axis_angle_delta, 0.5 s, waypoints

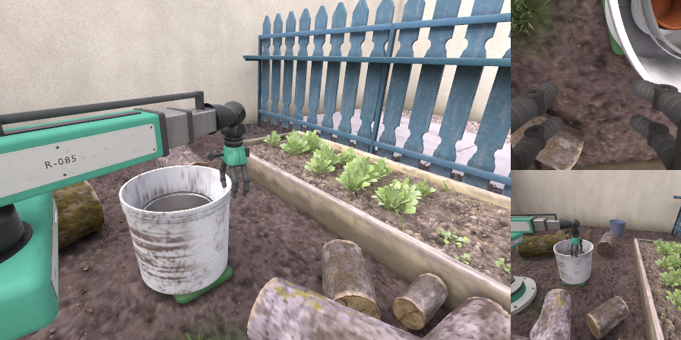R 621 215 444, 0 1 -100, 11 99 1, 66, tips 18 -41 147, 18 41 147, -18 41 147, -18 -41 146. Camera 222 -512 849, 51 77 -38, 84 -55 1

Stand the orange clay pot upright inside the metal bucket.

done
